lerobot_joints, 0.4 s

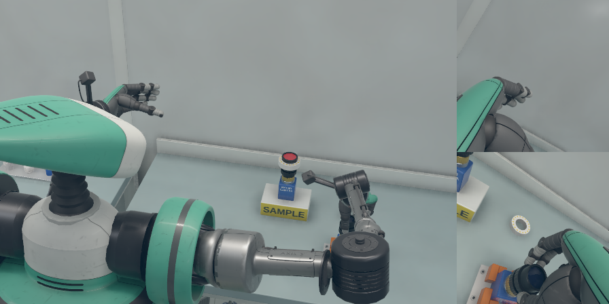R joints 45 103 -50 109 76 -44 33, 451 -497 114, 0 -1 -100, 97 -22 0, 34, tips 14 22 124, 24 70 125, 6 71 125, -10 41 59, -21 40 53. L joints 35 -2 -19 135 14 -81 87, 482 -14 374, 38 -90 -20, -92 -38 -1, 96, tips 15 12 123, 21 -106 124, 4 -106 125, -13 -107 122, -28 -104 102. Torso joints 266. Base. Camera -754 -450 1126, 81 17 -57, 21 -98 1
{"right_j1.pos": 44.9, "right_j2.pos": 103.1, "right_j3.pos": -50.5, "right_j4.pos": 109.5, "right_j5.pos": 76.4, "right_j6.pos": -43.7, "right_j7.pos": 32.5, "right_grip.pos": 35, "right_thumb_x.pos": 14.5, "right_thumb_y.pos": 22.2, "right_thumb_z.pos": 124.1, "right_index_x.pos": 24.4, "right_index_y.pos": 70.4, "right_index_z.pos": 125.1, "right_middle_x.pos": 5.7, "right_middle_y.pos": 71.5, "right_middle_z.pos": 125.1, "right_ring_x.pos": -9.8, "right_ring_y.pos": 40.6, "right_ring_z.pos": 58.7, "right_little_x.pos": -21.2, "right_little_y.pos": 39.7, "right_little_z.pos": 53.2, "left_j1.pos": 35.5, "left_j2.pos": -1.5, "left_j3.pos": -19.2, "left_j4.pos": 134.6, "left_j5.pos": 13.6, "left_j6.pos": -81.0, "left_j7.pos": 86.7, "left_grip.pos": 100, "left_thumb_x.pos": 15.0, "left_thumb_y.pos": 12.0, "left_thumb_z.pos": 123.1, "left_index_x.pos": 21.1, "left_index_y.pos": -105.6, "left_index_z.pos": 124.2, "left_middle_x.pos": 4.0, "left_middle_y.pos": -106.2, "left_middle_z.pos": 125.3, "left_ring_x.pos": -12.6, "left_ring_y.pos": -106.9, "left_ring_z.pos": 121.5, "left_little_x.pos": -28.1, "left_little_y.pos": -104.4, "left_little_z.pos": 102.2, "t1.pos": 266.2, "forward.pos": 0.0, "left.pos": 0.0, "turn_left.pos": 0.0}

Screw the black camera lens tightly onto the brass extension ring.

{"right_j1.pos": 44.1, "right_j2.pos": 95.8, "right_j3.pos": -45.6, "right_j4.pos": 113.6, "right_j5.pos": 55.2, "right_j6.pos": -67.3, "right_j7.pos": 72.5, "right_grip.pos": 20, "right_thumb_x.pos": 16.7, "right_thumb_y.pos": 36.1, "right_thumb_z.pos": 121.2, "right_index_x.pos": 22.4, "right_index_y.pos": 62.9, "right_index_z.pos": 123.7, "right_middle_x.pos": 5.7, "right_middle_y.pos": 62.9, "right_middle_z.pos": 123.1, "right_ring_x.pos": -9.8, "right_ring_y.pos": 41.5, "right_ring_z.pos": 56.8, "right_little_x.pos": -21.2, "right_little_y.pos": 40.8, "right_little_z.pos": 51.5, "left_j1.pos": 35.5, "left_j2.pos": -1.5, "left_j3.pos": -19.1, "left_j4.pos": 134.5, "left_j5.pos": 13.7, "left_j6.pos": -80.9, "left_j7.pos": 86.7, "left_grip.pos": 100, "left_thumb_x.pos": 15.0, "left_thumb_y.pos": 12.0, "left_thumb_z.pos": 123.1, "left_index_x.pos": 21.1, "left_index_y.pos": -105.6, "left_index_z.pos": 124.2, "left_middle_x.pos": 4.0, "left_middle_y.pos": -106.2, "left_middle_z.pos": 125.3, "left_ring_x.pos": -12.6, "left_ring_y.pos": -106.9, "left_ring_z.pos": 121.5, "left_little_x.pos": -28.1, "left_little_y.pos": -104.4, "left_little_z.pos": 102.2, "t1.pos": 266.2, "forward.pos": 0.1, "left.pos": 0.1, "turn_left.pos": 0.0}
